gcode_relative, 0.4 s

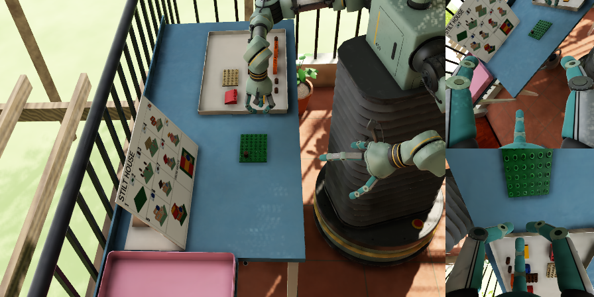R 492 -101 89, 0 1 -100, 62 -79 0, 26, tips 0 -21 146, 19 10 146, -18 11 147. L 386 367 278, 57 -51 -64, -68 -73 -2, 142, tips 0 82 147, 71 -41 147, -71 -41 147. Base. Camera 805 1110 1332, -9 -65 -76, -97 23 -9

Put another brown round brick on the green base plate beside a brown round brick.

T1 G91 G1 X-56.8 Y-79.3 Z6.7 A0.2 B-0.2 C-4.0 S26.6
